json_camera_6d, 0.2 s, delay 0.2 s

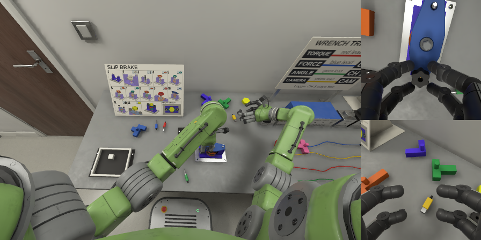R 333 -49 792, -53 -14 84, 74 -57 37, 39, tips 19 -28 130, 18 27 130, -18 28 130, -18 -27 131. L 109 120 703, 0 55 84, 13 83 -55, 17, tips 18 16 147, 18 -17 147, -18 -16 147, -18 17 147. Base. Head 2 57. Camera 756, 0 -55 -84
{"right": {"position": [0.333, -0.049, 0.792], "rotation": [-0.422, -0.811, -0.404, 0.735, -0.567, 0.371], "gripper": 0.039, "thumb": [0.019, -0.028, 0.130], "index": [0.018, 0.027, 0.130], "middle": [-0.018, 0.028, 0.130], "ring": [-0.018, -0.027, 0.131]}, "left": {"position": [0.109, 0.120, 0.703], "rotation": [0.992, -0.108, 0.067, 0.127, 0.828, -0.546], "gripper": 0.017, "thumb": [0.018, 0.016, 0.147], "index": [0.018, -0.017, 0.147], "middle": [-0.018, -0.016, 0.147], "ring": [-0.018, 0.017, 0.147]}, "base": [0.000, 0.000, 0.000], "head": [0.035, 0.991]}

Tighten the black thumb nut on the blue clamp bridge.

{"right": {"position": [0.333, -0.049, 0.792], "rotation": [-0.422, -0.812, -0.404, 0.735, -0.567, 0.372], "gripper": 0.040, "thumb": [0.019, -0.028, 0.130], "index": [0.018, 0.027, 0.130], "middle": [-0.018, 0.028, 0.130], "ring": [-0.018, -0.027, 0.131]}, "left": {"position": [0.109, 0.120, 0.703], "rotation": [0.576, -0.684, 0.447, 0.817, 0.478, -0.321], "gripper": 0.011, "thumb": [0.018, 0.012, 0.147], "index": [0.018, -0.013, 0.147], "middle": [-0.018, -0.012, 0.147], "ring": [-0.018, 0.013, 0.147]}, "base": [0.000, 0.000, 0.000], "head": [0.034, 0.991]}
